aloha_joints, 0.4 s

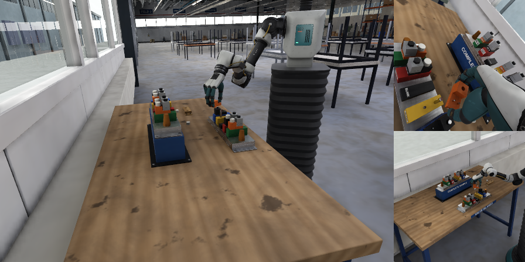R joints 18 26 102 11 -82 23, 523 -399 1017, 6 -1 -100, 93 -35 6, 52, tips 15 11 124, 24 78 125, 6 78 125, -10 43 55, -22 42 51. Torso joints 448. Base. Camera 1619 -142 1327, -88 -29 -37, -29 96 -4
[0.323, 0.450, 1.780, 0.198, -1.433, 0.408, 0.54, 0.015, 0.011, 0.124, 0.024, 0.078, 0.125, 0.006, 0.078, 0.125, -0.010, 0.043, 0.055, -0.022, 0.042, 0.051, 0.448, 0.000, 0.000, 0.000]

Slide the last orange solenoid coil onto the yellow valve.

[0.414, 0.181, 1.711, -0.327, -1.626, 0.718, 0.39, 0.017, 0.039, 0.119, 0.023, 0.064, 0.123, 0.006, 0.065, 0.122, -0.010, 0.043, 0.056, -0.021, 0.041, 0.051, 0.448, 0.000, 0.000, 0.000]
